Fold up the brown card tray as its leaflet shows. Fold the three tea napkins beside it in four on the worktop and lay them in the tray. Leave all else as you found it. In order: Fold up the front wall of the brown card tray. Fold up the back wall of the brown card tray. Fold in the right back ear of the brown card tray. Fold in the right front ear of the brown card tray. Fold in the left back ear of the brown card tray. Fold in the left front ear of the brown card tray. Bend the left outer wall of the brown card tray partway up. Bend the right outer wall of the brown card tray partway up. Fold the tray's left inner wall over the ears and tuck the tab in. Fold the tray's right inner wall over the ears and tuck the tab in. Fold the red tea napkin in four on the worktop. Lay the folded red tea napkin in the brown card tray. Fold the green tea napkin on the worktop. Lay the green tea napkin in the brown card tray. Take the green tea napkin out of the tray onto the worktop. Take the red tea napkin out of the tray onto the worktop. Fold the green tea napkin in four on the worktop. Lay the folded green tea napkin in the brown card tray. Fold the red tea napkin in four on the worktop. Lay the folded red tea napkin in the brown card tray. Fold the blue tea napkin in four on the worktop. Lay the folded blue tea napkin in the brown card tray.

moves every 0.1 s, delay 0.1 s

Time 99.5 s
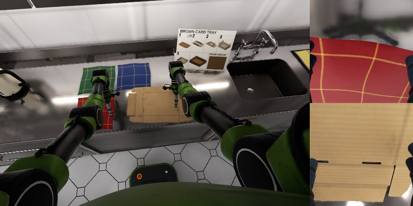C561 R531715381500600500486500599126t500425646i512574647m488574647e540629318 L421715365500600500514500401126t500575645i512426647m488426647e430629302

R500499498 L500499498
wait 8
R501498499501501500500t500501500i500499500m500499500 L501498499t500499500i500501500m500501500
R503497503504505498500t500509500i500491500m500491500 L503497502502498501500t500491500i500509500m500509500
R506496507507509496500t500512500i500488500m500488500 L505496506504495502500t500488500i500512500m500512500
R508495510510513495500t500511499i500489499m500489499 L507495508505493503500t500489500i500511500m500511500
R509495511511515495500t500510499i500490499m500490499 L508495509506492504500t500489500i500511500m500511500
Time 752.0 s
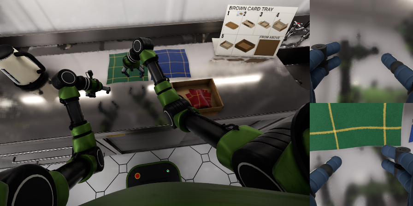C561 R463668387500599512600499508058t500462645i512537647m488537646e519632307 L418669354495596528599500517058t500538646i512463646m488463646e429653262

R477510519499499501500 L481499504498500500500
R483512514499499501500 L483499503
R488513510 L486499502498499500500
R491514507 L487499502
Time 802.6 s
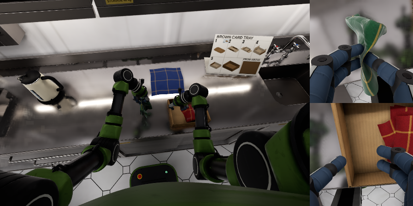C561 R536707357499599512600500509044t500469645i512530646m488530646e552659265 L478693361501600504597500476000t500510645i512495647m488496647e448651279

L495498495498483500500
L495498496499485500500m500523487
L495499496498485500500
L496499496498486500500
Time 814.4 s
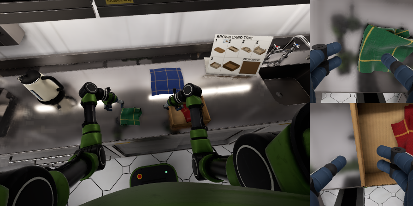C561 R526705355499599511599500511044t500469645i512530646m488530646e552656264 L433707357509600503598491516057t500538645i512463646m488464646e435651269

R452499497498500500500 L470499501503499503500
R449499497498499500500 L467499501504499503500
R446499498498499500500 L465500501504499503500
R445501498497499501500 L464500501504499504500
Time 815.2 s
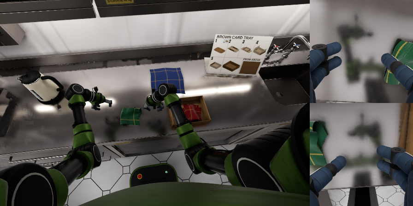C561 R495705354499600506599500512044t500469645i512530646m488530646e546655272 L413707358502599511598496518057t500538645i512463646m488464646e430650269

R455506499497499503500 L471499501503499503500
R460506499497500503500 L474499501
R464506499497500503500 L476499501503499503500
R468506500498500503500 L479499501
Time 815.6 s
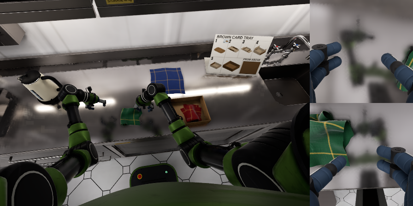C561 R480708353497600502599503513044t500469645i512530646m488530646e540653278 L403707359499599515598498519057t500538645i512463646m488464646e427649270

R472506499498499503500 L482499500502499502500
R481504499 L487499500
R490502499 L493499499501500501500
R497500499500500501500 L498499499
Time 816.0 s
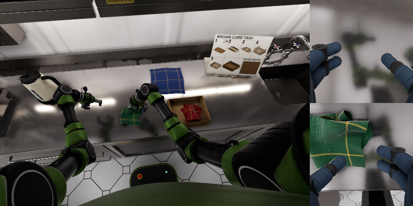C561 R470710353494600500599506514044t500469645i512530646m488530646e537651282 L397707359497599516598500519057t500538645i512463646m488464646e425648271

R500499499
hold
hold
hold
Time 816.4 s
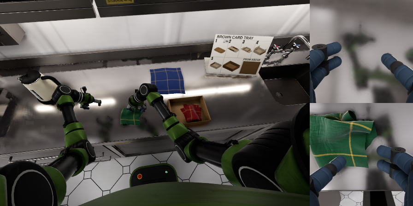C561 R469710353493600499599507514044t500469645i512530646m488530646e536651282 L396707359497598517598500519057t500538645i512463646m488464646e424648271

hold
L501499500
R502499500 L502498500
hold
hold
R502500499
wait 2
R494500497t500498500i500501500m500501500
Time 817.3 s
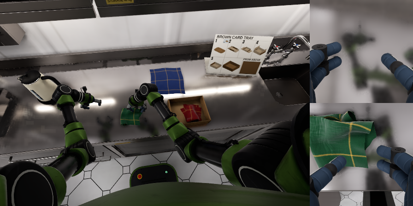C561 R470710353493600500599507514044t500469645i512530646m488530646e536651282 L397707360497598517598500519057t500538645i512463646m488464646e424648272

R486501496500500499500
R478502495500501498500i500501500m500501500
R474504494500501497500i500501500
R472506494500501497500
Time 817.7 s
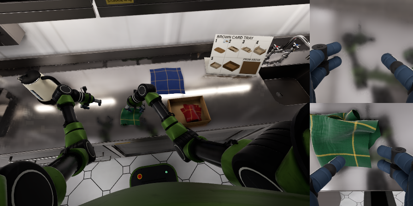C561 R466710353494600500599506514046t500468645i512531646m488531646e534650283 L396707360497598517598500519057t500538645i512463646m488464646e424648272

R471508494501501497500
R473511493500501497500
R476512494501500497500
R482515495500500498500
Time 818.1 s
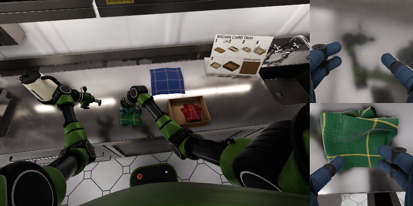C561 R457713351498600500599502512047t500467645i512531646m488531646e529648285 L397707360497598517598500519057t500538645i512463646m488464646e424648271

R487516496
R492518497
R495519497500500500500
R497520498
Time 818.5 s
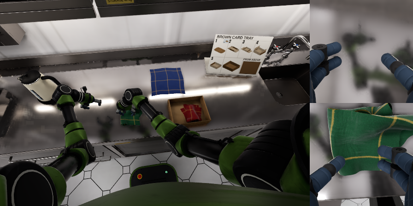C561 R452718350500600500599500512047t500467645i512531646m488531646e525646287 L397707360497598517598500519057t500538645i512463646m488464646e425648272

R499520498
R500519498
R500516499
R501511499
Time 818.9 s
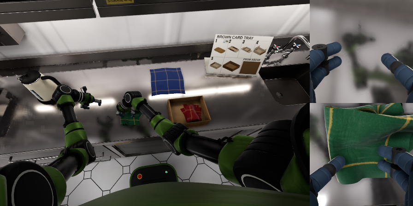C561 R451724349500600499599500512047t500467645i512531646m488531646e524645289 L397707360497598517598500519057t500538645i512463646m488464646e425648271

hold
hold
hold
hold
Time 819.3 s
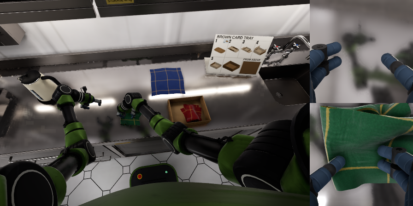C561 R451727349500600500599500513047t500467645i512531646m488531646e523645289 L397707360497598517598500519057t500538645i512463646m488464646e425648271

R501500499
R501501499
R501502499
R501502499
R501502499
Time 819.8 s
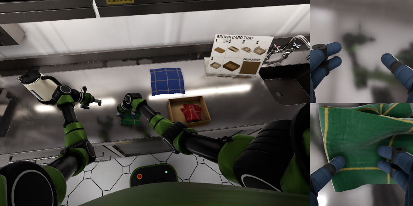C561 R451728349500600500599500513047t500467645i512531646m488531646e523644290 L397707360497598517598500519057t500538645i512463646m488464646e424648271

hold
hold
R501502499
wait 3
R502501498500500500500t500504500i500496500m500497500
Rt500505500m500496500
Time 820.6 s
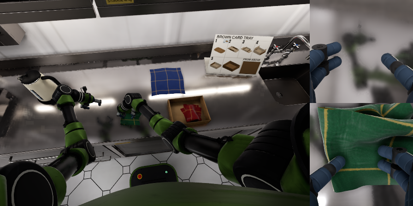C561 R451728350500600500599500512047t500468645i512532646m488531646e522644290 L397707360497598517598500519057t500538645i512463646m488464646e424648272

Ri500496500m500496500
R501502498t500505500i500495500m500496500
Rt500505500m500496500
Rt500505500i500496500m500496500
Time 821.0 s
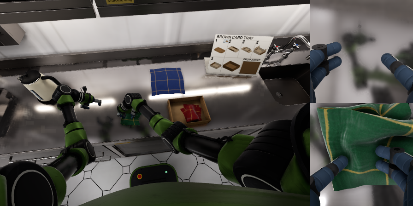C561 R451728350500600500599500512039t500472645i512528646m488528646e522644290 L397707360497598517598500519057t500538645i512463646m488464646e424648272

Rt500505500i500496500m500496500
Rt500505500i500496500m500496500
Rt500505500i500496500m500496500
Rt500505500i500496500m500496500
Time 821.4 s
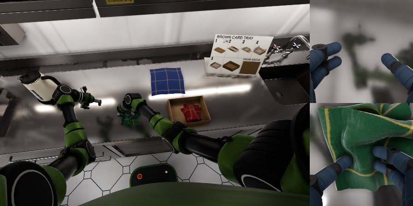C561 R451728350500600500599500512030t500477645i512524646m488524646e522644290 L397707360497598517598500519057t500538645i512463646m488464646e424648272

Rt500505500i500496500m500496500
Rt500505500i500496500m500496500
R503502499t500505500i500496500m500496500
Rt500505500i500496500m500496500
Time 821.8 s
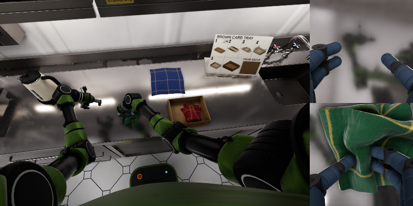C561 R451728350500600500599500512021t500482645i512520646m488520646e522644290 L397707360497598517598500519057t500538645i512463646m488464646e424648272

Rt500505500i500496500m500496500
Rt500505500i500496500m500496500
Rt500505500i500496500m500496500
Rt500505500i500495500m500495500
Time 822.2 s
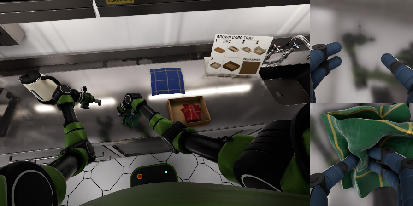C561 R451728350500600500599500512012t500487646i512516646m488516646e522644290 L397707360497598517598500519057t500538645i512463646m488464646e424648272

Rt500505500i500495500m500495500
R502501498t500500499i500495500m500495500
Rt500499500i500495500m500495500
R502502498i500494500m500494500
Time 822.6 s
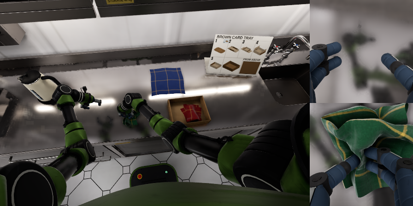C561 R451728350500600500599500512006t500489646i512512647m488512647e522644290 L397707360497598517598500519057t500538645i512463646m488464646e424648272

Ri500494500m500494500
Ri500494499m500493499
Ri500493499m500493499
R502502498i500493499m500493499
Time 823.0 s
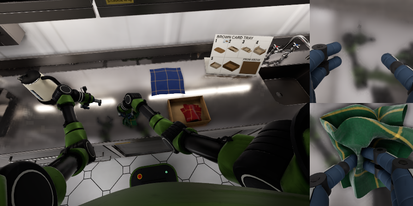C561 R451728350500600500599500512004t500487646i512508647m488508647e522644290 L396707360497598517598500519057t500538645i512463646m488464646e424648272

R502501498i500493499m500498499
Rt500514494i500490495m500490495
Rt500525487i500482490m500481490
Rt500532480i500476485m500475486
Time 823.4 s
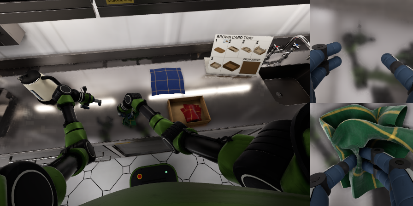C561 R451728350500600500599500512001t500488646i512505647m488507647e522644290 L396707360497598517598500519057t500538645i512463646m488464646e424648272

R501502499t500531481
hold
hold
hold
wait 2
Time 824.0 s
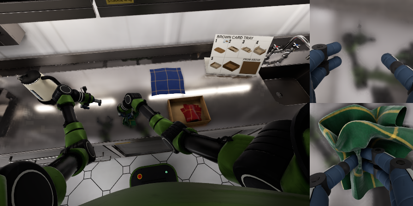C561 R451728350500600500599500512000t500488645i512505647m488507647e522644290 L396707360497598517598500519057t500538645i512463646m488464646e424648272

hold
R502501498
hold
hold
R501502498
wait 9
R502496499
R502489499
R503482499
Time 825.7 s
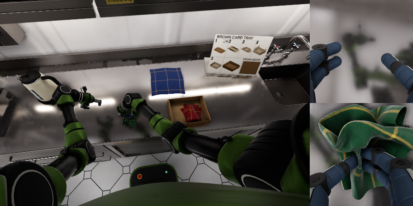C561 R451728350500600500599500512000t500488645i512505647m488507647e522644290 L396707360497598517598500519057t500538645i512463646m488464646e424648272

R503477499
R505474499
R505471499
R508470499
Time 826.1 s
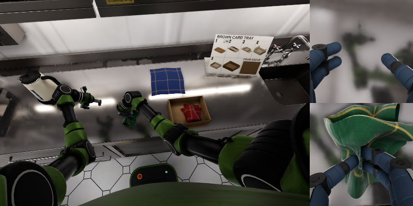C561 R452722349500600500599500512000t500489645i512505647m488507647e524646288 L397707359497598517598500519057t500538645i512463646m488464646e425648271

R510469499501500500500
R514468500501501500500
R517469501
R521471501
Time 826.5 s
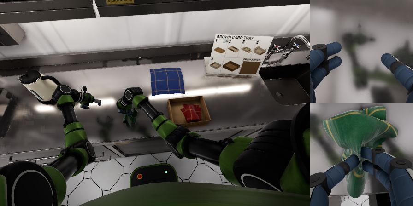C561 R454713350500600501599500512000t500489645i512505647m488507647e527648285 L397707360497598517598500519057t500538645i512463646m488464646e424648272

R522473501
R523476500501501500500
R522479500
R521482500
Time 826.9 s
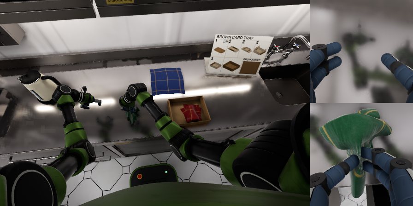C561 R460704350500600501599500511000t500489645i512505647m488507647e531649283 L397707360497598517598500519057t500538645i512463646m488464646e424648272

R519485499
R514490500
hold
hold
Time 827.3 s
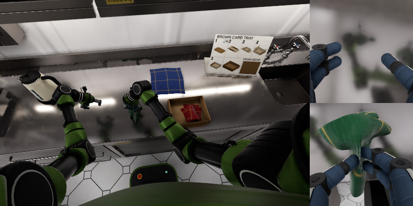C561 R466699350500600502599500511000t500489645i512505647m488507647e534651281 L397707360497598517598500519057t500538645i512463646m488464646e424648272

R501499499
hold
hold
hold
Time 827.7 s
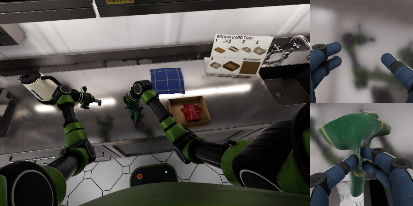C561 R466699351500600502599500511000t500489645i512505647m488507647e534651281 L397707360497598517598500519057t500538645i512463646m488464646e424648272

hold
L504500498500499496500t500502500i500497500m500497500
L508500497500498492500t500511500i500489500m500489500
L511501497501497488500t500519500i500481500m500481500
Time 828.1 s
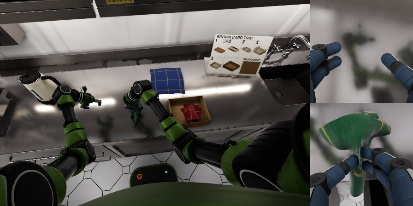C561 R466699351500600502599500511000t500489645i512505647m488507647e534651281 L397707360497599517598499519058t500538645i512463646m488463646e424648272

L513501496501497486500t500518500i500482500m500482500
L515502496501497483500
L517502495501496481500
L519503495502496478500
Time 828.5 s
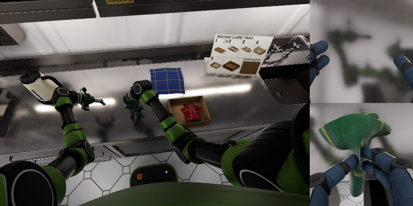C561 R466699351500600502599500511000t500489645i512505647m488507647e534651281 L400708359508598518597488522094t500557646i512445647m488445647e423648271

L521503494502496477500
L522504494503496476500
L522504493503496476500
L521504494504496477500
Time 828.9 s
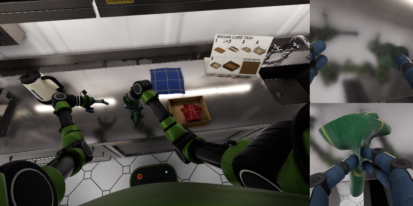C561 R466699351500600502599500511000t500489645i512505647m488507647e534651281 L407709357533592521589463526100t500559646i512442647m488442647e421647271

L520503494504496478500
L518503495504497480500
L517503495503497482500
L515503495503498484500
